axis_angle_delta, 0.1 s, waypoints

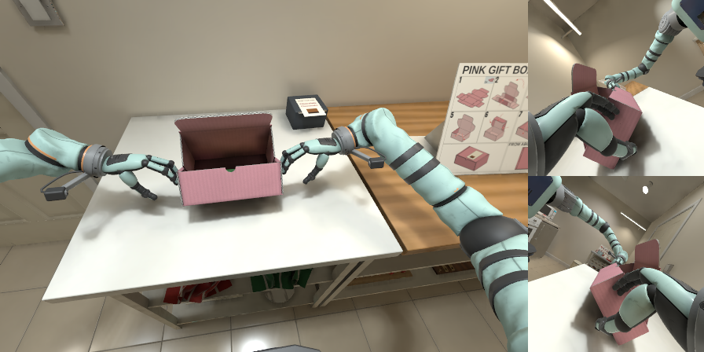R 495 -142 957, -22 54 -81, 13 84 52, 53, tips 13 7 105, 18 72 105, 3 72 105. L 490 154 957, -21 -54 -81, -16 84 -52, 53, tips 13 -6 105, 18 -72 106, 3 -72 105. Base. Head -8 38. Camera 172 -12 1323, 66 -11 -74, -14 -99 2

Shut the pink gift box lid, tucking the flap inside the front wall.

right position: -2.1 0.4 -1.9; rotation: -0.02 -1.00 0.05 12.5; gripper: 6.1; thumb: 0.0 0.0 0.0; index: 0.0 0.0 0.0; middle: 0.0 1.7 -0.1
left position: -2.0 -0.5 -1.9; rotation: 0.08 -0.99 -0.07 12.7; gripper: 6.2; thumb: 0.0 0.0 0.0; index: 0.0 0.0 0.0; middle: 0.0 -1.8 -0.1
base: 0.1 -0.1 0.0
head: -0.3 -0.8
